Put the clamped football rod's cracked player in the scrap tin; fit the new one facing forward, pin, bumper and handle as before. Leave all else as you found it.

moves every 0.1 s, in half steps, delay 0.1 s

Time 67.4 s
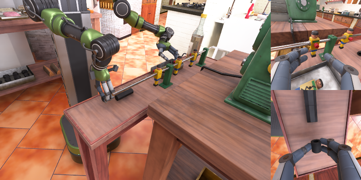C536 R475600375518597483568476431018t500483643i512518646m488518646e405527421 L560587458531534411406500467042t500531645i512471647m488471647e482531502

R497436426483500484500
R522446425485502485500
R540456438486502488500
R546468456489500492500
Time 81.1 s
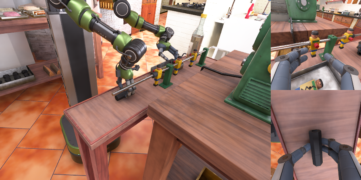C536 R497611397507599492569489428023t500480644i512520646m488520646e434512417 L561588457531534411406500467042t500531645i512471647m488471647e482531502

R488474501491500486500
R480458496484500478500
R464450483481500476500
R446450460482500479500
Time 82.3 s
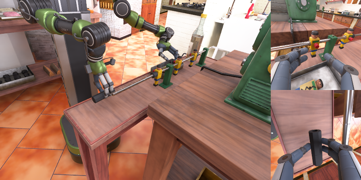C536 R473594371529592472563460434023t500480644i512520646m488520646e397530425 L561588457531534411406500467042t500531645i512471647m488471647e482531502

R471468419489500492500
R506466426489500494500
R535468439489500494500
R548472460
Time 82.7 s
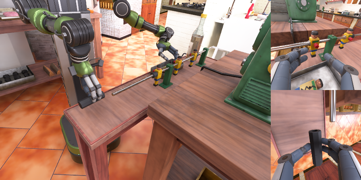C536 R469589358533588467562453437023t500480644i512520646m488520646e398529422 L560587457531534411406500467042t500531645i512471647m488471647e482531502

R543482482495500497500
R530488498
R515494506
hold
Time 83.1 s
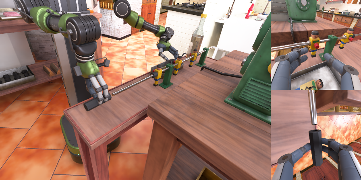C536 R477587354535587465561451438023t500480644i512520646m488520646e402527419 L561588457531535411406500467042t500531645i512471647m488471647e482531502

hold
hold
hold
R499500502
R500500504497500501500
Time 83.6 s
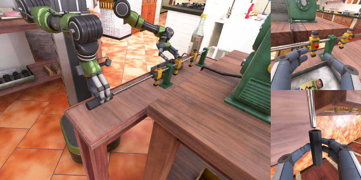C536 R477586355535587465561450438023t500480644i512520646m488520646e402527419 L561588457531535411406500467042t500531645i512471647m488471647e482531502

R502500508
R503500511
R506500510t500524490i500478492m500478491
R506500510
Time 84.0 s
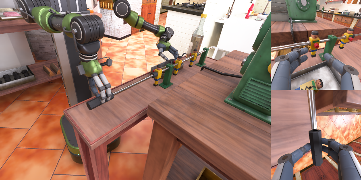C536 R478587356534587464561450439023t500480644i512520646m488520646e402527420 L561588457531534411406500467042t500531645i512471647m488471647e482531502

R506500510
R504498509
R503498506
hold
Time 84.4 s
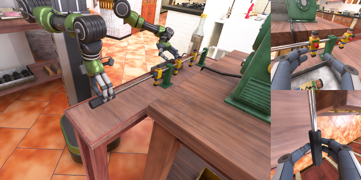C536 R479587357534587464561450439023t500480644i512520646m488520646e403527420 L561588457531534411406500467042t500531645i512471647m488471647e482531502

hold
hold
R504498509
R512498516
R523498526497500501500
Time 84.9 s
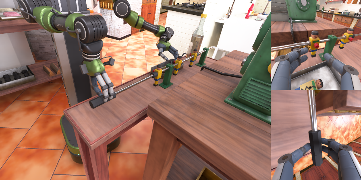C536 R480587358534587464561450439023t500480644i512520646m488520646e403527420 L561588457531534411406500467042t500531645i512471647m488471647e482531502

R528500533
R531498535
R531498535
R525498529
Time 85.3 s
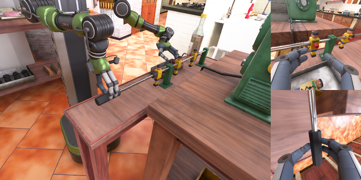C536 R485587363534586463561450439023t500480644i512520646m488520646e405527422 L561588457531534411406500467042t500531645i512471647m488471647e482531502

R521498525
R518498521
R516500520
R515500519
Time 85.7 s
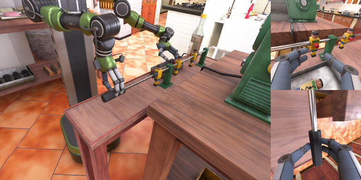C536 R489587366533586462561450439023t500480644i512520646m488520646e407527422 L561588457531534411406500467042t500531645i512471647m488471647e482531502

R515500519
R515498519t500525488i500479492m500479492
hold
hold
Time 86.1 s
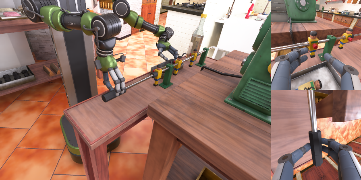C536 R489587367533586462561449439023t500480644i512520646m488520646e407526422 L560587456531535411406500467042t500531645i512471647m488471647e482531502

R506500510
R500500504500498500500
R494498499500500500500
R491498495
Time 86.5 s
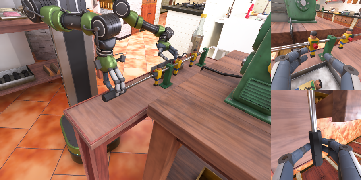C536 R489587366533586462561449439023t500480644i512520646m488520646e407527422 L560587457531535411406500467042t500531645i512471647m488471647e482531502

R491500495
hold
hold
hold
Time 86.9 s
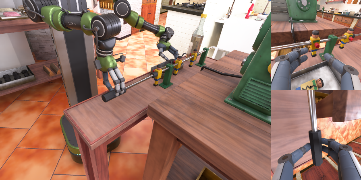C536 R489587366533586462561449439023t500480644i512520646m488520646e407527422 L561588458531534411406500467042t500531645i512471647m488471647e482531502

R497498501t500519492i500484494m500484494 L492494502501498498500
R499498502t500507498i500494499m500494499 L490488506500496496500
R499498502t500499500i500501500m500501500 L484480514502492492500
R496498503498500499500t500498500i500502500m500502500 L478472520501490489500
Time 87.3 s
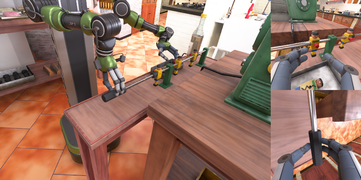C536 R489587366533586462561450439024t500479644i512521646m488521647e407527422 L560587458533534412406501466042t500531645i512471647m488471647e479532502

R495494504t500497500i500503500m500503500 L472464526502488488500
R491484509499500497500t500497500i500504500m500504500 L472462528501488485500
R484468514498498495500t500493501i500507500m500508500 L472462528501488485500
R474454523496498491500m500506500 L472464526503490486500
